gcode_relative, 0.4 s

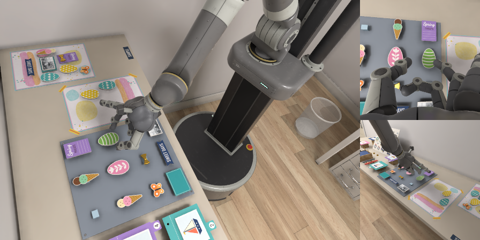R 659 -122 904, 52 -25 -82, -36 -93 6, 54, tips 0 -33 176, 30 127 155, 0 45 178, -30 -25 119. Camera 916 242 1631, -52 -31 -80, -69 70 18

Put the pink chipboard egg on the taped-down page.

G91 G1 X35.3 Y63.4 Z-14.7 A1.6 B-0.5 C1.4 S54.3
